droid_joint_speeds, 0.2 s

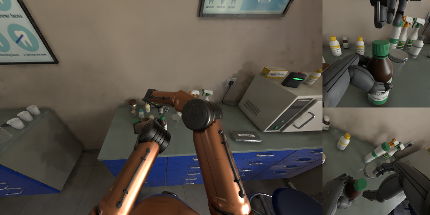R joints -17 55 11 71 -69 70 101, 614 -49 211, 0 0 -100, 67 -74 0, 47, tips 13 10 104, 20 69 105, 5 70 105, -8 34 56. L joints -39 84 -59 89 137 65 -60, 612 -50 93, 0 -81 -58, -100 0 1, 48, tips 18 -7 105, 16 -67 105, 2 -68 105, -10 -65 102. Torso joints 201. Camera 66 -5 721, 76 -4 -64, -6 -100 0

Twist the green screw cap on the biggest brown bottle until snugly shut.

[0.00, -0.02, 0.00, 0.02, 0.00, 0.00, 0.00, 0.38, 0.000, 0.000, 0.000, 0.000, 0.000, 0.000, 0.000, 0.000, 0.000, 0.000, 0.000, 0.000, 0.00, 0.00, 0.00, 0.00, 0.00, 0.00, 0.00, 0.59, -0.005, -0.001, 0.000, 0.000, 0.000, 0.000, 0.000, 0.000, 0.000, 0.002, 0.005, -0.002, 0.000]
